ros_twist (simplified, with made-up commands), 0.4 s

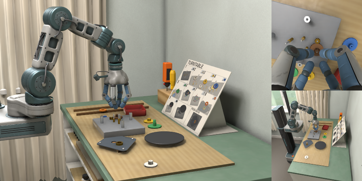R 463 -77 108, 0 0 -100, 54 84 0, 24, tips 0 -22 157, 22 0 157, 0 22 157, -22 0 157. Base. Camera -41 -1891 578, 30 93 -21, 95 -32 -2

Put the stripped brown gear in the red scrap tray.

twist: {linear: {x: 0.000, y: 0.000, z: -0.050}, angular: {x: 0.00, y: 0.00, z: 0.00}}
gripper: {position: 0.025}
thumb: {thumb_x: 0.000, thumb_y: 0.000, thumb_z: 0.000}
index: {index_x: 0.000, index_y: 0.000, index_z: 0.000}
middle: {middle_x: 0.000, middle_y: 0.000, middle_z: 0.000}
ring: {ring_x: 0.000, ring_y: 0.000, ring_z: 0.000}
cmd_vel: {linear: {x: 0.000, y: 0.000}, angular: {z: 0.000}}
